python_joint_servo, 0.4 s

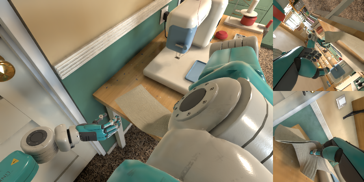R joints 34 79 -148 106 104 108 -22, 96 -329 829, 58 -15 -80, 80 -8 60, 4, tips 16 27 83, 11 35 83, 3 49 83, -8 57 80, -18 62 71. L joints 62 8 -92 77 -35 45 2, 241 -169 899, 14 -96 -26, 99 14 0, 30, tips 10 -11 82, 14 -51 83, 3 -51 83, -8 -51 80, -18 -53 72. Torso joints 370. Head -55 52. Camera 80 -64 1253, 35 -50 -79, -82 -57 0
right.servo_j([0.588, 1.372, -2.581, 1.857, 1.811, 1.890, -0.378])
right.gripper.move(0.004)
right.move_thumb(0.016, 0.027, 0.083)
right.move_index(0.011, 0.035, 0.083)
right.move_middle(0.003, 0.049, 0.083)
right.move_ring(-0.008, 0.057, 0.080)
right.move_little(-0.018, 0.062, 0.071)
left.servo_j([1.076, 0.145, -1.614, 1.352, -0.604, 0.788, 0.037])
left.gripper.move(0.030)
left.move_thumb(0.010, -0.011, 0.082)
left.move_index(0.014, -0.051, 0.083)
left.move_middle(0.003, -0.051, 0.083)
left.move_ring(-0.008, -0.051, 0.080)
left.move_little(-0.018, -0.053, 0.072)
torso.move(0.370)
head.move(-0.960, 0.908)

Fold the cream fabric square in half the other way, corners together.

right.servo_j([0.429, 1.293, -2.460, 1.774, 1.848, 1.972, -0.363])
right.gripper.move(0.000)
right.move_thumb(0.012, 0.047, 0.075)
right.move_index(0.013, 0.023, 0.078)
left.gripper.move(0.031)
left.move_thumb(0.010, -0.011, 0.083)
left.move_index(0.013, -0.051, 0.083)
left.move_ring(-0.009, -0.051, 0.081)
head.move(-0.962, 0.905)
